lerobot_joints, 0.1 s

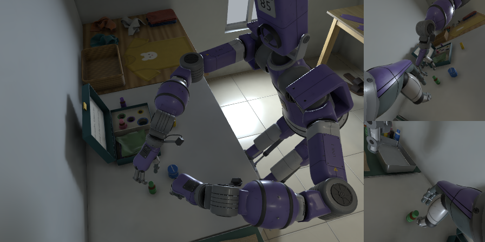R joints 117 -2 -93 57 68 -54 37, 644 140 113, 0 0 -100, 87 49 0, 41, tips 14 19 124, 23 75 126, 6 75 125, -10 40 66. L joints 86 68 -45 90 111 -62 -44, 555 289 188, 15 -21 -97, -55 79 -26, 13, tips 15 -27 124, 15 -67 126, 6 -44 74, -10 -40 66. Torso joints 370. Base. Camera 640 713 971, -15 -68 -72, -96 27 -5
{"right_j1.pos": 117.3, "right_j2.pos": -1.5, "right_j3.pos": -93.4, "right_j4.pos": 57.1, "right_j5.pos": 67.7, "right_j6.pos": -53.9, "right_j7.pos": 36.8, "right_grip.pos": 43, "right_thumb_x.pos": 14.4, "right_thumb_y.pos": 18.8, "right_thumb_z.pos": 124.4, "right_index_x.pos": 23.1, "right_index_y.pos": 74.6, "right_index_z.pos": 125.8, "right_middle_x.pos": 6.0, "right_middle_y.pos": 75.4, "right_middle_z.pos": 125.5, "right_ring_x.pos": -10.1, "right_ring_y.pos": 40.4, "right_ring_z.pos": 65.8, "left_j1.pos": 86.4, "left_j2.pos": 67.8, "left_j3.pos": -44.7, "left_j4.pos": 90.5, "left_j5.pos": 111.4, "left_j6.pos": -62.4, "left_j7.pos": -43.6, "left_grip.pos": 14, "left_thumb_x.pos": 14.9, "left_thumb_y.pos": -26.7, "left_thumb_z.pos": 124.5, "left_index_x.pos": 15.4, "left_index_y.pos": -66.7, "left_index_z.pos": 125.7, "left_middle_x.pos": 6.4, "left_middle_y.pos": -43.6, "left_middle_z.pos": 74.3, "left_ring_x.pos": -9.8, "left_ring_y.pos": -40.4, "left_ring_z.pos": 66.1, "t1.pos": 369.9, "forward.pos": 0.0, "left.pos": 0.0, "turn_left.pos": 0.0}

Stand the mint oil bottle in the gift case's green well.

{"right_j1.pos": 116.4, "right_j2.pos": -2.1, "right_j3.pos": -93.6, "right_j4.pos": 56.0, "right_j5.pos": 67.2, "right_j6.pos": -53.2, "right_j7.pos": 36.7, "right_grip.pos": 43, "right_thumb_x.pos": 14.5, "right_thumb_y.pos": 18.3, "right_thumb_z.pos": 124.4, "right_index_x.pos": 23.1, "right_index_y.pos": 74.6, "right_index_z.pos": 125.8, "right_middle_x.pos": 5.9, "right_middle_y.pos": 75.4, "right_middle_z.pos": 125.4, "right_ring_x.pos": -10.1, "right_ring_y.pos": 40.4, "right_ring_z.pos": 65.3, "left_j1.pos": 86.4, "left_j2.pos": 67.8, "left_j3.pos": -44.7, "left_j4.pos": 90.4, "left_j5.pos": 111.4, "left_j6.pos": -62.4, "left_j7.pos": -43.7, "left_grip.pos": 14, "left_thumb_x.pos": 15.1, "left_thumb_y.pos": -26.5, "left_thumb_z.pos": 123.8, "left_index_x.pos": 14.9, "left_index_y.pos": -67.4, "left_index_z.pos": 125.7, "left_middle_x.pos": 6.3, "left_middle_y.pos": -43.5, "left_middle_z.pos": 73.5, "left_ring_x.pos": -9.8, "left_ring_y.pos": -39.6, "left_ring_z.pos": 65.7, "t1.pos": 369.9, "forward.pos": -0.1, "left.pos": 0.0, "turn_left.pos": 0.0}
